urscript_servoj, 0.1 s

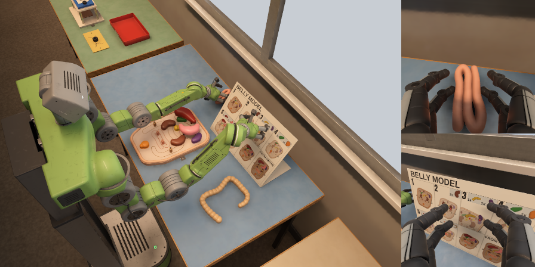R joints 4 9 71 52 54 -99 100, 715 -145 258, 74 34 -58, 41 -91 0, 71, tips 18 -44 147, 18 43 147, -18 38 147, -18 -38 147. L joints 3 20 50 25 7 -47 109, 821 256 48, 81 11 -58, 13 -99 0, 70, tips 18 43 147, 18 -43 147, -18 -32 148, -18 32 148. Torso joints 599. Base. Camera 87 -772 1316, 30 53 -79, 87 -50 0
servoj([0.0727, 0.1565, 1.2472, 0.9147, 0.9367, -1.7345, 1.7447]) # right
rq_move(111) # right
set_thumb([0.018, -0.044, 0.147]) # right
set_index([0.018, 0.043, 0.147]) # right
set_middle([-0.018, 0.038, 0.147]) # right
set_ring([-0.018, -0.038, 0.147]) # right
servoj([0.0583, 0.3471, 0.8720, 0.4444, 0.1186, -0.8210, 1.8971]) # left
rq_move(114) # left
set_thumb([0.018, 0.043, 0.147]) # left
set_index([0.018, -0.043, 0.147]) # left
set_middle([-0.018, -0.032, 0.148]) # left
set_ring([-0.018, 0.032, 0.148]) # left
set_torso([0.599])
set_base([0.000, 0.000, 0.0000])

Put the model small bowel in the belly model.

servoj([0.0728, 0.1553, 1.2481, 0.9156, 0.9370, -1.7350, 1.7450]) # right
set_thumb([0.018, -0.043, 0.147]) # right
set_middle([-0.018, 0.039, 0.147]) # right
servoj([0.0580, 0.3417, 0.9351, 0.4534, 0.1471, -0.8982, 1.9106]) # left
set_middle([-0.018, -0.019, 0.146]) # left
set_ring([-0.018, 0.018, 0.145]) # left
set_base([0.000, 0.000, 0.0001])
